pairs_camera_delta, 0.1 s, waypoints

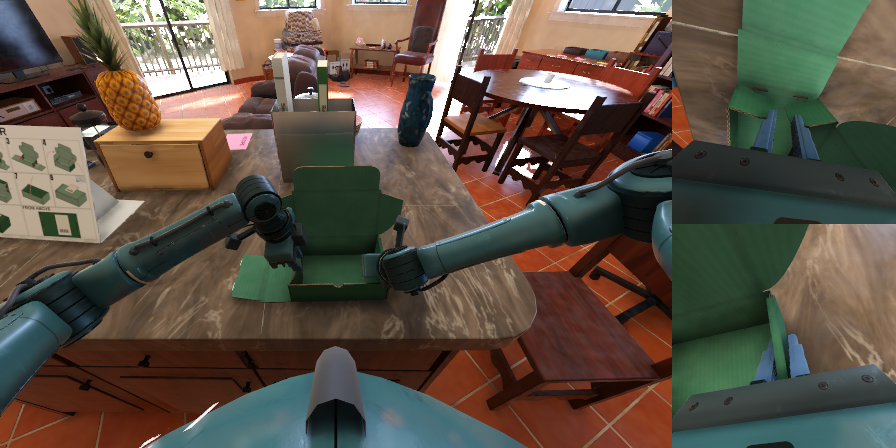R 108 96 614, -2 11 99, 100 -2 2, 14. L -89 83 571, 18 59 78, -6 -79 61, 22. Base. Head 0 43. Camera 513, 0 -73 -68

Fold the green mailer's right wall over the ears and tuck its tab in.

R: position x=+1 y=+10 z=+10 rotation rx=+0.6 ry=+0.4 rz=-0.3 grip=-1 | L: position x=-1 y=+8 z=+9 rotation rx=-0.6 ry=-0.6 rz=+0.5 grip=+1 | base forward=+0 left=+0 turn_left=+0.0 | head pan=+0.1 tilt=-0.1
